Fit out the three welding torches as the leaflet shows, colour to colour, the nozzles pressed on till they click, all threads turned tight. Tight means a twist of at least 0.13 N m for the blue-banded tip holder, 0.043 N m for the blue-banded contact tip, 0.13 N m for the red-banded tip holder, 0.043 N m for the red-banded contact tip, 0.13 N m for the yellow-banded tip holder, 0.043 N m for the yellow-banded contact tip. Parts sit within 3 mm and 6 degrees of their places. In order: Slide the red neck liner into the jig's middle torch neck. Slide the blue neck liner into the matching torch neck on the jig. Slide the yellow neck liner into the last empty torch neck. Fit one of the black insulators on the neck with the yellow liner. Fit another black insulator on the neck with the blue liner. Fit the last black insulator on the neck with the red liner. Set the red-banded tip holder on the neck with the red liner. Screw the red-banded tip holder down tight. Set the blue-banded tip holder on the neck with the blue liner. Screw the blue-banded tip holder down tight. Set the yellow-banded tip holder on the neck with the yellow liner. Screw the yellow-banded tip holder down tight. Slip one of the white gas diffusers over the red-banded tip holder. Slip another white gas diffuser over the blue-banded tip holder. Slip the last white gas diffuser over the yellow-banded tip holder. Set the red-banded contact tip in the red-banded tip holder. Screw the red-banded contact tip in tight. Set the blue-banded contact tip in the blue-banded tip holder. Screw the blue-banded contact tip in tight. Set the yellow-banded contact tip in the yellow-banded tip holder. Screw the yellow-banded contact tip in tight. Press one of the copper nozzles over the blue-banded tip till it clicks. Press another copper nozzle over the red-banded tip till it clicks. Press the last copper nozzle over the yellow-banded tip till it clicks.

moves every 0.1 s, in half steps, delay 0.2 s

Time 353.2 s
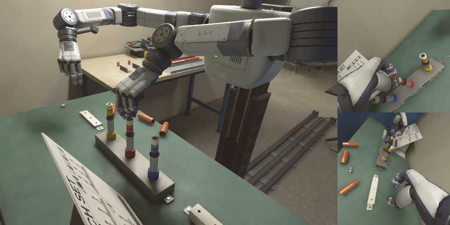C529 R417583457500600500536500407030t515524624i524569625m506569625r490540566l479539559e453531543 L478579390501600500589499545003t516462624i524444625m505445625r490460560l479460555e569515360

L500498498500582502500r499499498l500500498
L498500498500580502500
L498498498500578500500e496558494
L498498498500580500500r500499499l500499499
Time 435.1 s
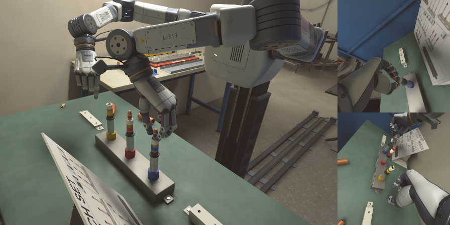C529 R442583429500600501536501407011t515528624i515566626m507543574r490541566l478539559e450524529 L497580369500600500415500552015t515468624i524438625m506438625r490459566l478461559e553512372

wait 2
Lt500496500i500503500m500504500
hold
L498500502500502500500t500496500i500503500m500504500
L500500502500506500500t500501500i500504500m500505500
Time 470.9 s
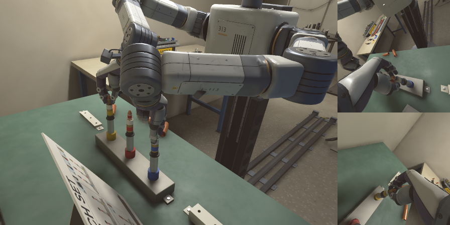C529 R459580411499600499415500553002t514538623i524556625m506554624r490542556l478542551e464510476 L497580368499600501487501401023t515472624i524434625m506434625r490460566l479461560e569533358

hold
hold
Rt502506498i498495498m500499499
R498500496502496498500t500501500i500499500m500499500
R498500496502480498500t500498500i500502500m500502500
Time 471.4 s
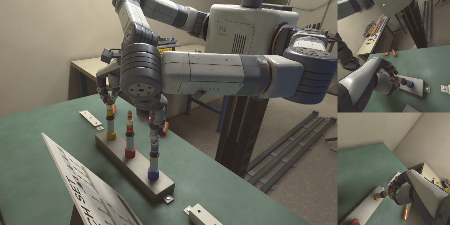C529 R459579411499600499415500553002t514538624i524556625m506554625r490543556l478542551e464510476 L497580368499600501487501401023t515472624i524434625m506434625r490460566l479461560e569533358

R498500498502460500500t500496500i500504500m500504500
R498500498500430500500t501495500i500505500m500506500
R498500498500404500500e471480573
R500500502500388500500t500499500i500501500
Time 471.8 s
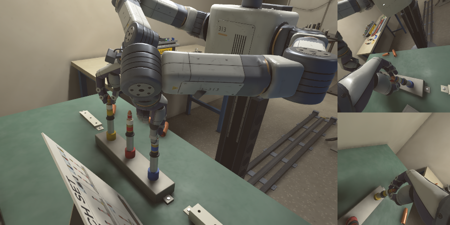C529 R459579411500600500409500541006t514536624i524558625m506555625r490543556l478542551e463509478 L497580368499600501487501401023t515472624i524434625m506434625r490460566l479461560e569533358

R502498504500386500500m500503500r500499501l500500501e466494601
R500498504500386500500t501500500m500502500r500498503l501498503
R498498502500386500500t500499500i499500500r500499503l501497504e474514601
R498500502500392500500r500499506l500499504
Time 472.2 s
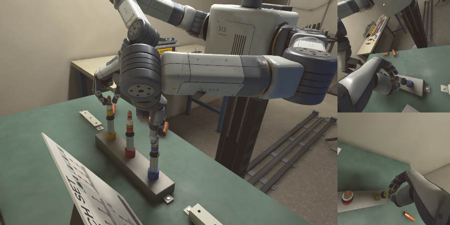C529 R459580411500600500404500471013t514533624i524561625m506560625r490543556l478542551e457507494 L497580368499600501487501401023t515472624i524434625m506434625r490460566l479461560e569533358

R498500502500402500500t500499500l500500503e489508568
R496500502500412500500l500500503
R496500500498420500500r500500502
R496500498498426498500r500500502
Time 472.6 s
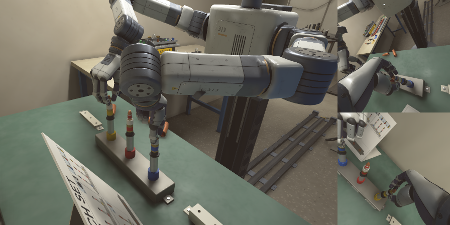C529 R459580412500600500450500413015t515532624i523561625m506562625r490541562l478540556e453509512 L497580368499600501487501401023t515472624i524434625m506434625r490460566l479461560e569533358

R496500498500428498500l501500502e488552508
R498500498500424498500r500500502e484586500
R498502500500420500500r500499501e488596486
R496504502500412500500
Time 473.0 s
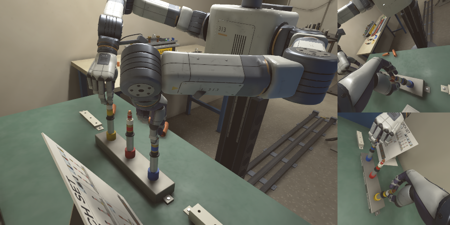C529 R459579412500600500502500400015t515532624i523561625m506562625r490541565l478539558e451515516 L497580368499600501487501401023t515472624i524434625m506434625r490460566l479461560e569533358

R498502500500400500500
R500498496500392500500
R500500496500388500500
R500500498500392500500e524504392
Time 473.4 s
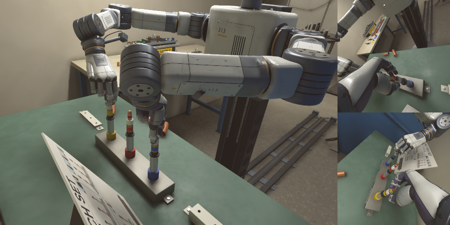C529 R458579412500600500560500420015t515531624i523561625m506562625r490540566l479539559e450531510 L497580368499600501487501401023t515472624i524434625m506434625r490460566l479461560e569533358

R500500498500410500500
R500500498502436502500
R500500500502468502500
hold
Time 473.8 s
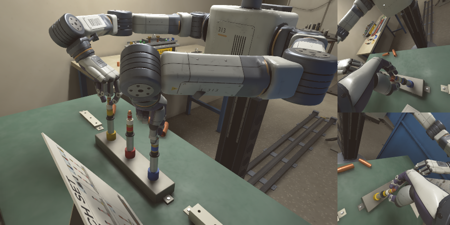C529 R458579411501600499598499479015t515531624i523561625m506562625r490540566l479539559e454534491 L497580368499600501487501401023t515472624i524434625m506434625r490460566l479461560e569533358

hold
hold
hold
Rt500504500i500496500m500496500
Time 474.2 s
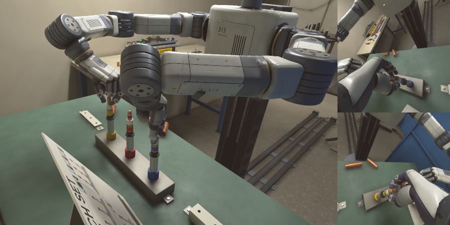C529 R458579411501600500600499493015t515531624i523561625m506562625r490540566l479539559e456534486 L497580368499600501487501401023t515472624i524434625m506434625r490460566l479461560e569533358

R502500500i500495500
R502500500500502500500t500504500i500495500m500496500
R500500502500508500500t500504500i500495500m500495500
R498500502500518500500t500504500i500499500
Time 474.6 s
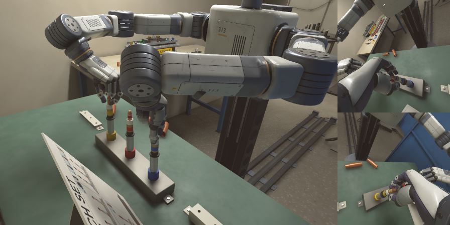C529 R458579411500600500600500493010t515534624i523559626m506559625r490540566l479539559e456534486 L497580368499600501487501401023t515472624i524434625m506434625r490460566l479461560e569533358

R500500500500532500500t500499500m500495500
R500502500500556500500t501503499i499496499m500499499e481500560
R500502502500580500500t501508497i499493498m500498498r500500498l500500498
R498500504500602500500t502513496i499492498m500498498r500500497e476488602
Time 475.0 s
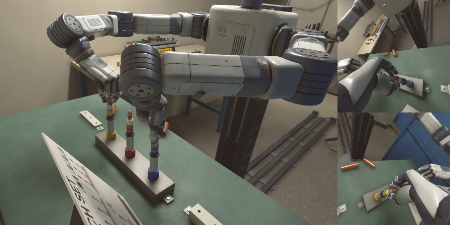C529 R458579411500600500598500481005t514536625i524557626m506555626r490540566l479539559e454534490 L497580368499600501487501401023t515472624i524434625m506434625r490460566l479461560e569533358

R500500504500612500500t502513496i499492497m500496498l501500497
R502500502498606500500t503512496r500500497e490462584
R502500500498594500500t504511497i498492497m499495498r500500497l501501498
R502500500498586500500l500500498e503444540
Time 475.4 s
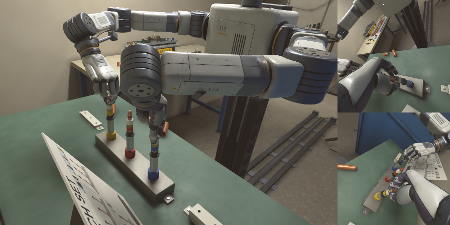C529 R458579412500600501566501425002t513538624i525556626m506555625r490540563l479540557e450532508 L497581368499600501487501401023t515472624i524434625m506434625r490460566l479461560e569533358

R502500500498582500500r500500497l500500498
R502500500498580500500
R504500500500580500500t505511496r500501497l500501498e508450492
R504500500500582500500
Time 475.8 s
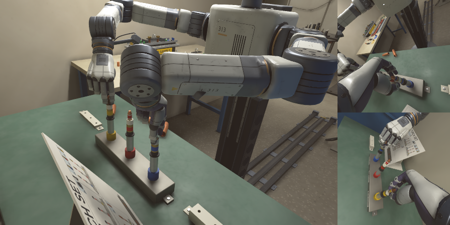C529 R458580412500600500509500400001t513538624i525555626m506553624r490540560l479540555e450522517 L497581368499600501487501401023t515472624i524434625m506434625r490460566l479461560e569533358

R504500498500584500500
R504500496500592500500i497491496m500498498r500501498l500501498e509478446
R502500496502604500500
R502500496502614500500e522478402
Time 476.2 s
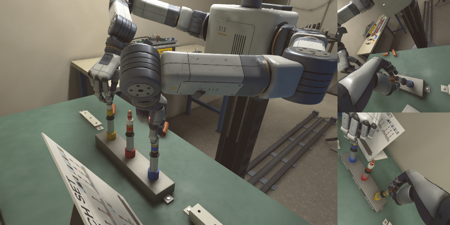C529 R459580412500600500454500411001t513538624i525555626m505553624r490541558l478541553e451514514 L497581368499600501487501401023t515472624i524434625m506434625r490460566l479461560e569533358

R502500496502620502500t506511497r500502499
R502500496502620502500e536494385
R500500496502620500500
R500500496502610500500
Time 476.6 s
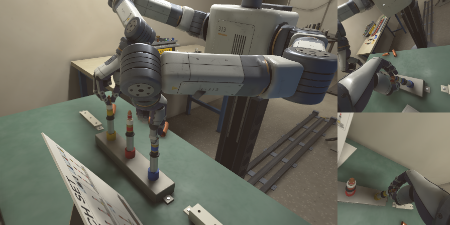C529 R459580412500600499405500467001t513538624i524555625m505553623r490542556l478542551e455511497 L497580368499600501487501401023t515472624i524434625m506434625r490460566l479461560e569533358

R500500496502592500500e536504423
R500500496502564500500e533486447
R500500498502532500500t506512496m501498500
R500500498
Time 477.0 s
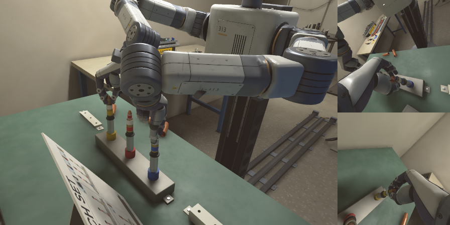C529 R459580411500600499409500541001t513538624i524555625m505553623r490543556l478542551e462512479 L497580368499600501487501401023t515472624i524434625m506434625r490460566l479461560e569533358

hold
hold
R498500498500500500500
hold
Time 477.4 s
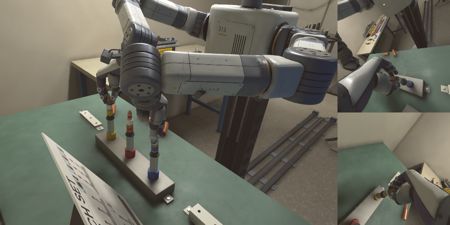C529 R459580411499600500415500553001t514538624i524555625m506553624r490543556l478542551e464511476 L497580368499600501487501401023t515472624i524434625m506434625r490460566l479461560e569533358

hold
hold
Rt504507498i498494498m500499500
R498500496502496498500t501501500i500499500m500499500
R498500496502480498500t500498500i500502500m500502500
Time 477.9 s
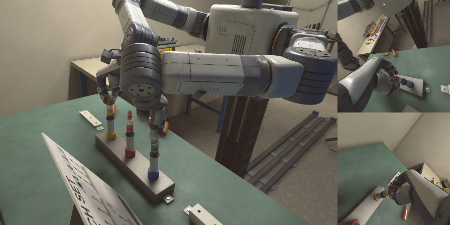C529 R459580412499600500415499553001t514538624i524555625m506553624r490543556l478542551e464510476 L497580368499600501487501401023t515472624i524434625m506434625r490460566l479461560e569533358

R500500498500460498500t500496500i500504500m500504500
R498500498500430500500t500495499i500506499m500507500r500499501l500499501
R498500498500402500500t501495500i499505500m500508501r500499502e471480573
R500500500500388498500t501498500m500507501r500498506l501498505
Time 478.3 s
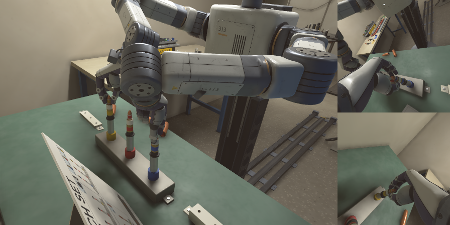C529 R459580411500600500407500536007t514535624i524559626m506555624r490543556l478542551e463510478 L497580368499600501487501401023t515472624i524434625m506434625r490460566l479461560e569533358

R502500504500384498500i499500500m500503501r500499504l501499504e466496601
R502500504500384500500i500499500r500499503
R500500504500388500500m500499500r500498503l501499503e474514599
R498500502500394500500r500498503
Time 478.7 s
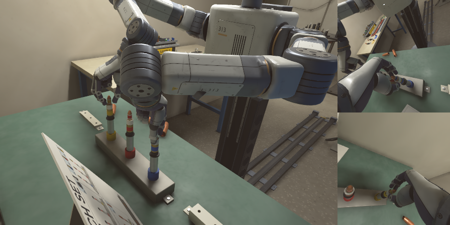C529 R459580411500600500408500461016t515532624i523562625m506563625r490541561l478540555e457507495 L497581368499600501487501401023t515472624i524434625m506434625r490460566l479461560e569533358

R498500502500402500500r500499503e489508568
R498500500498410498500l500500502
R498498500498420498500r500501502
R496500500498426498500
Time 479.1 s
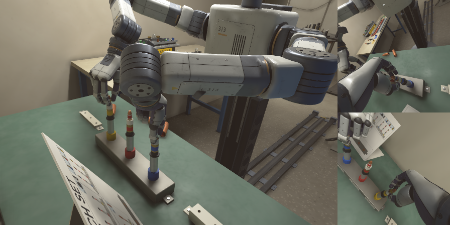C529 R459580412499600501457500410015t515532624i524562626m506562625r490539564l479539558e453510511 L497581368499600501487501401023t515472624i524434625m506434625r490460566l479461560e569533358

R496500498498428498500e488554510
R498502498500424498500e486582500
R498502500500420500500e488598486
R498502500500412500500
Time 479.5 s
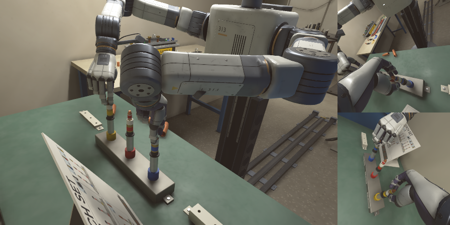C529 R459579412500600500509500400015t515532624i524562626m506562625r490540565l479539559e451516516 L497580368499600501487501401023t515472624i524434625m506434625r490460566l479461560e569533358

R498502500500402500500
R500500498500392500500
R500500496500388500500
R500500496500394500500e524502392
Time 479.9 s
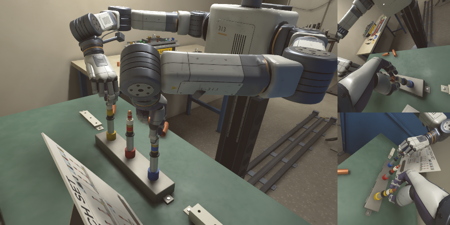C529 R458580412500600500567500426015t515532624i524562626m506562625r490540565l479539559e450532510 L497580368499600501487501401023t515472624i524434625m506434625r490460566l479461560e569533358

R500500498500408500500
R500498500500436502500
R500498500502466502500
hold
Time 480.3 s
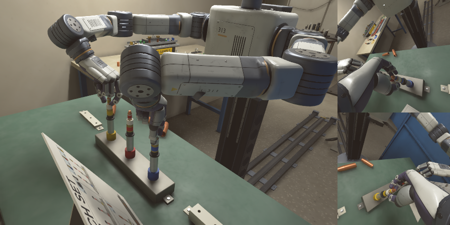C529 R458580411501600499599498485015t515532624i524562626m506562625r490540565l479539559e454534491 L497581368499600501487501401023t515472624i524434625m506434625r490460566l479461560e569533358

hold
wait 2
Rt500504500i500495500m500495500
R500500500500502500500
R500500500500504500500t500504500i500494500m500495500
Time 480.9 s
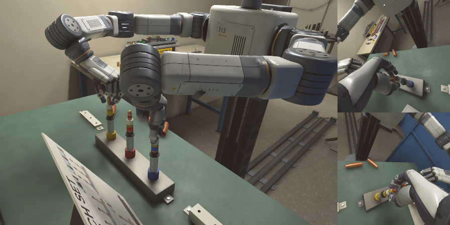C529 R458580411500600500600500493015t515532624i524562626m506562625r490540565l479539559e456534486 L497580368499600501487501401023t515472624i524434625m506434625r490460566l479461560e569533358

R500500500500508500500t500504500i500494500m500495500
R500500500500518500500t500499500i500499499m500495500
R500500502500532500500m500495500
R498502502500556500500t501504499i499496499m500499499e479496558
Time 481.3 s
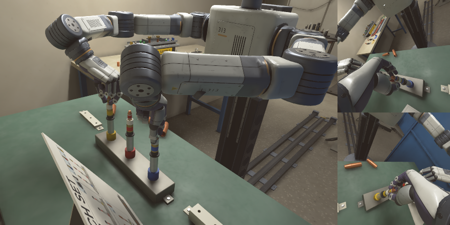C529 R458579411500600500600500491006t515535624i524557626m506556625r490540565l479539559e455534486 L497580368499600501487501401023t515472624i524434625m506434625r490460566l479461560e569533358

R498500502500580500500t501510497i499493499m500498498r500500499l500501499
R498500504500600500500t501514496i498491498m500495497r500500497l501500497
R500500504498612500500i498491497m500494497e482480606
R502500502498606500500t503511497r500500497l501500497
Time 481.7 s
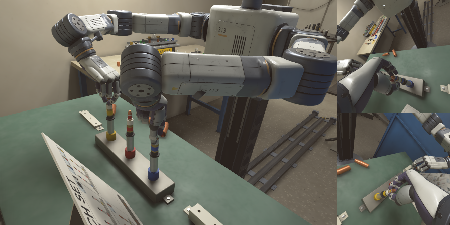C529 R458580411500600501590500456004t515536624i524556626m506555625r490540565l479539559e452534497 L497580368499600501487501401023t515472624i524434625m506434625r490460566l479461560e569533358

R502500502498596500500r500500497l500500497e497450564
R502500500498588500500
R502500500498584500500m499494497r500500497l500500498
R502500500500580500500r500500497l500501498
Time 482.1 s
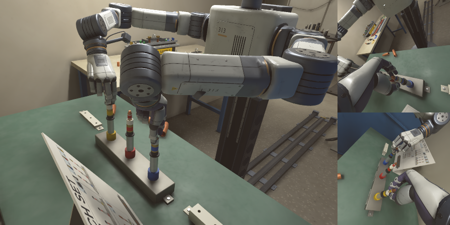C529 R458580412500600500538500407002t514537624i525554626m507554625r491540562l479539555e450528514 L497580368499600501487501401023t515472624i524434625m506434625r490460566l479461560e569533358

R504500500500580500500e508448492
R504500500500582500500
R504500500500586500500t504512496m500495497r499501499l500501499
R502500500502596500500e511476440
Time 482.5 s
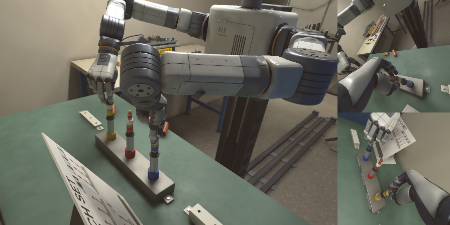C529 R458580412500600500481500402002t514537624i525554626m506554625r491540558l479540553e451518517 L497580368499600501487501401023t515472624i524434625m506434625r490460566l479461560e569533358

R504500498502608502500
R504500498502616502500t504511496i497491496r500501499l500501499e522480400
R502500496500618502500
R502500496502618502500e534496391
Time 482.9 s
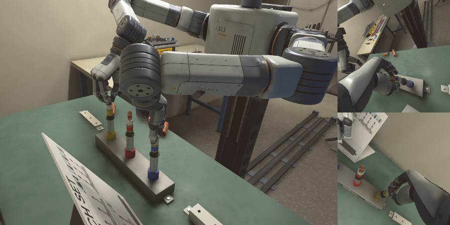C529 R459580412501600500425501434002t514537624i525554626m506554625r490541557l478541552e453513506 L497581368499600501487501401023t515472624i524434625m506434625r490460566l479461560e569533358

R502500496502618500500t504512496m500496498r500502499
R502500496502608500500e538506409
R502500496502590500500e539492427
R502500496502558500500m500497499
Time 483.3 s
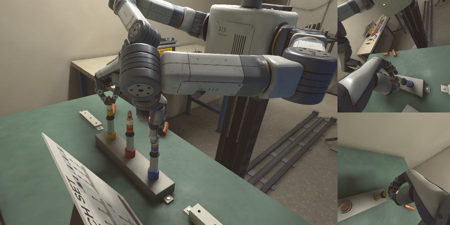C529 R459580412500600499401500511002t514537624i524554626m506554625r490542556l478542551e458512486 L497580368499600501487501401023t515472624i524434625m506434625r490460566l479461560e569533358

R502500496502528500500
hold
R500500498500500500500
hold
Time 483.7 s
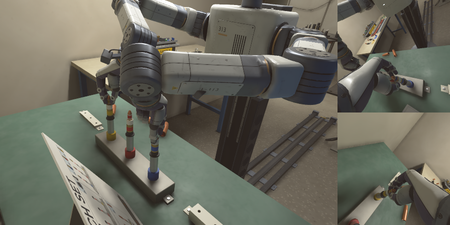C529 R459580411500600500415500553002t514537624i524555626m507554625r490543556l478542551e464512476 L497580368499600501487501401023t515472624i524434625m506434625r490460566l479461560e569533358

Rt504511497
Rt502505498i499495498m500498499
Rt500499500i500501500m500501500
R500500498500488500500t500498500i500502500m500503500
R500500498500470500500t500496500i500504500m500505500
